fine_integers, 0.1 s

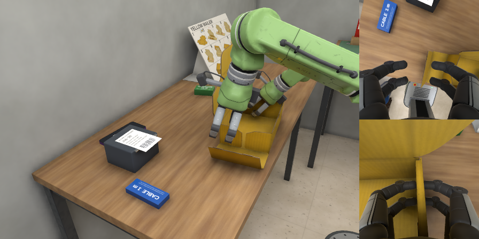R 581 -130 23, 66 -2 -75, 2 -100 5, 5, tips 19 -10 128, 18 11 129, -18 10 129, -18 -11 128. L 538 255 154, 27 -6 -96, 22 -97 12, 43, tips 19 30 131, 18 -30 130, -18 -30 130, -18 30 130. Base. Camera 322 804 512, 46 -75 -48, -87 -50 -5
58145,-13009,2297,29004,660,10899,493,1899,-1036,12826,1842,1056,12857,-1842,1019,12872,-1842,-1091,12802,53760,25487,15358,30028,3676,4041,4343,1853,2968,13060,1842,-2975,13047,-1842,-2974,13042,-1842,2967,13038,0,0,0

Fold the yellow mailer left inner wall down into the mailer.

57992,-13035,1534,28926,629,11152,0,1835,-84,12179,1742,-552,11853,-1942,-477,11969,-1942,315,11901,54164,26369,12791,30473,1569,4762,4364,1854,2974,13055,1842,-3031,13016,-1842,-3038,13020,-1842,2995,13047,-1,5,4
